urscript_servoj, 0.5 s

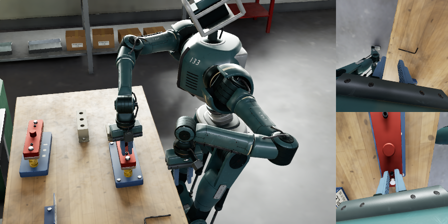R joints 102 -21 -111 60 -67 76 164, 421 171 119, 0 -2 -100, -100 -2 0, 15. L joints 123 100 -113 124 -89 101 -71, 296 429 168, 0 -1 -100, 99 -11 0, 32. Torso joints 450. Base. Camera 703 1416 1154, -28 -78 -56, -95 32 2
servoj([1.7803, -0.3589, -1.9328, 1.0429, -1.1722, 1.3233, 2.8583]) # right
rq_move(220) # right
servoj([2.1417, 1.7524, -1.9687, 2.1699, -1.5497, 1.7636, -1.2363]) # left
rq_move(182) # left
set_torso([0.450])
set_base([0.000, 0.000, 0.0000])

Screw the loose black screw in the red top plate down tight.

servoj([1.7717, -0.3476, -1.8916, 1.0494, -1.2126, 1.3519, 2.4409]) # right
